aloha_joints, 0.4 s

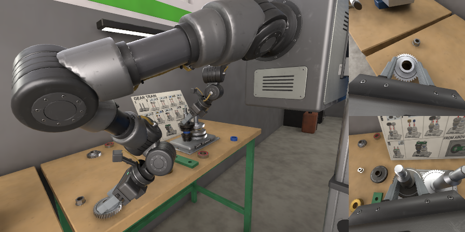R joints 97 -8 -120 108 -59 -47 0, 520 71 137, 65 28 -70, 39 -92 0, 38. L joints 46 74 -100 127 -55 -91 6, 322 541 27, 51 61 -61, 77 -64 0, 51. Torso joints 785. Base. Camera -150 630 358, 79 -57 -22, -60 -80 -6
[0.802, 1.285, -1.752, 2.221, -0.963, -1.597, 0.102, 0.47, 1.699, -0.145, -2.086, 1.878, -1.032, -0.825, 0.006, 0.34, 0.785, 0.000, 0.000, 0.000]

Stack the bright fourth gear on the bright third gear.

[0.813, 1.282, -1.756, 2.216, -0.989, -1.581, 0.126, 0.00, 1.698, -0.146, -2.085, 1.875, -1.030, -0.823, 0.003, 0.48, 0.785, 0.000, 0.000, 0.000]
